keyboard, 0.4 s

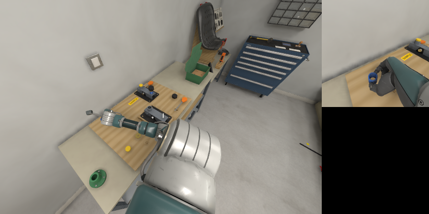R -411 642 442, -56 83 -2, -4 -1 100, 15, tips 15 25 124, 16 66 125, 6 45 63, -10 43 56, -22 42 50. Base. Head -68 49. Camera 751, 0 75 66, 100 0 0

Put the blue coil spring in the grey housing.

> d93 r19 w6 e5 x15
